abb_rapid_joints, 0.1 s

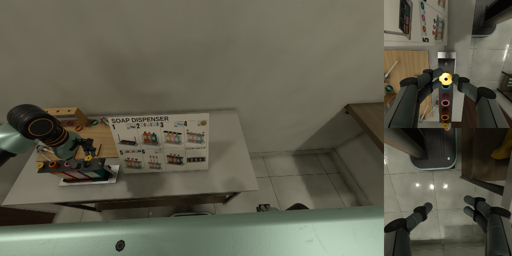R joints -58 31 134 17 -73 22, 128 -308 816, 0 0 -100, 100 0 0, 59, tips 0 -39 145, 12 38 146, -12 38 146. L joints -6 66 126 67 -99 32, 362 374 1016, 0 1 -100, -100 3 0, 15, tips 0 15 145, 12 -17 146, -12 -17 147. Torso joints 796. Base. Camera 121 -13 1546, 56 -2 -83, -5 -100 -1
T_ROB_R: MoveAbsJ [-58.0,31.3,133.8,16.5,-72.6,22.1], vmax, fine, tool0;
T_ROB_R: g_MoveTo 59.5;
T_ROB_R: Set_thumb [0.0,-38.7,145.4];
T_ROB_R: Set_index [11.5,37.9,146.4];
T_ROB_R: Set_middle [-11.5,37.9,146.4];
T_ROB_L: MoveAbsJ [-6.2,65.5,126.5,66.5,-99.2,31.8], vmax, fine, tool0;
T_ROB_L: g_MoveTo 15.1;
T_ROB_L: Set_thumb [0.0,15.0,145.4];
T_ROB_L: Set_index [11.5,-16.8,146.4];
T_ROB_L: Set_middle [-11.5,-17.5,146.7];
Set_torso [795.6];
Set_base [0.0,0.0,0.0];

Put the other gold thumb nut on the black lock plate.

T_ROB_R: g_MoveTo 60.1;
T_ROB_R: Set_thumb [0.0,-39.0,145.4];
T_ROB_R: Set_index [11.5,39.0,146.6];
T_ROB_R: Set_middle [-11.5,39.0,146.6];
T_ROB_L: MoveAbsJ [-6.1,65.5,126.5,66.6,-99.3,31.8], vmax, fine, tool0;
T_ROB_L: g_MoveTo 0.4;
T_ROB_L: Set_thumb [0.0,2.6,140.4];
T_ROB_L: Set_index [11.5,-7.1,143.1];
T_ROB_L: Set_middle [-11.5,-6.0,142.9];
Set_base [-0.3,1.6,0.0];
